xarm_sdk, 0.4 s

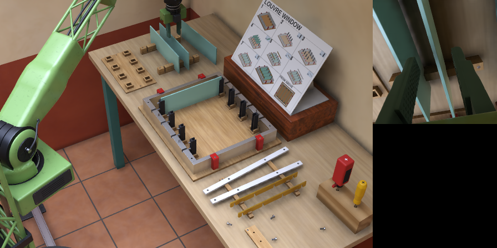R 1047 245 105, 0 0 -100, 95 -31 0, 40. Base. Camera -417 -1197 1493, 53 50 -69, 68 -73 -1
arm.set_servo_cartesian([1047.4, 245.4, 105.3, -179.9, 0.1, 71.8])
arm.set_gripper_position(327)
base.move(0.0, 0.0, 0.0)

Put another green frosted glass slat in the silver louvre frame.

arm.set_servo_cartesian([1048.3, 246.3, 76.8, -179.9, 0.0, 71.7])
arm.set_gripper_position(180)
